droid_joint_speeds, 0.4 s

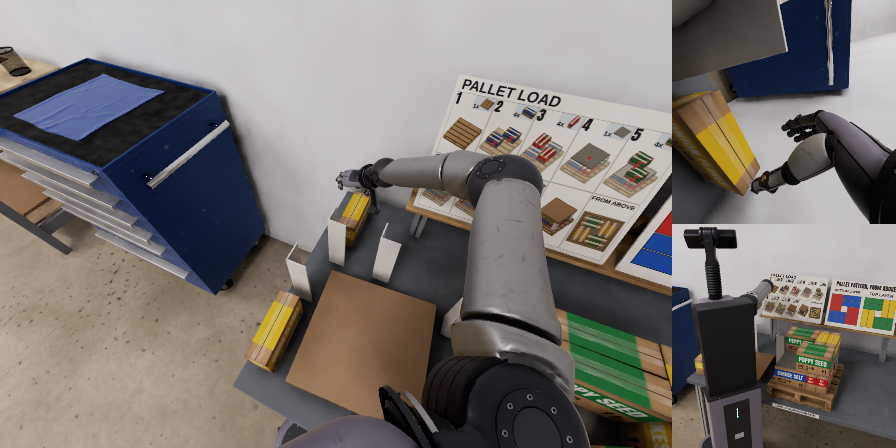R joints 103 46 37 71 -58 -8 -46, 636 -311 189, 31 -33 -89, 72 69 0, 74, tips 12 -4 105, 18 82 105, 4 83 105, -11 83 102. Torso joints 783. Base. Head -23 53. Camera 120 -31 788, 56 -23 -80, -39 -92 0

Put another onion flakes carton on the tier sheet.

[-0.18, -0.02, 0.02, -0.04, 0.02, 0.14, -0.04, 0.08, 0.000, 0.000, 0.000, 0.000, 0.000, 0.000, 0.000, 0.000, 0.000, 0.000, 0.000, 0.000, 0.000, 0.000, 0.000, 0.000, 0.00, 0.00]
